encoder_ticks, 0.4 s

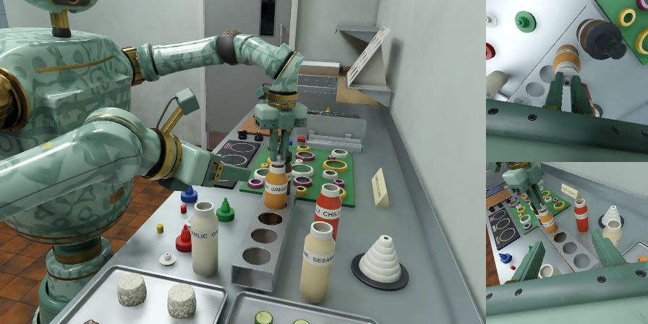R joints 61 68 -46 119 -88 49 -35, 495 -180 1145, 45 80 -41, 87 -49 0, 72. L joints 109 20 -100 78 136 -105 30, 541 95 1066, 0 -1 -100, 87 50 0, 13. Torso joints 343. Base. Camera 659 -699 1387, -23 89 -39, 97 26 2
2739,2820,1526,3401,1048,2603,1648,72,3291,2274,910,2935,3594,856,2387,13,343,0,0,2048

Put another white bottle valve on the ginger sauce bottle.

2740,2820,1526,3401,1048,2603,1648,72,3274,2274,908,2937,3573,871,2382,10,343,0,0,2048
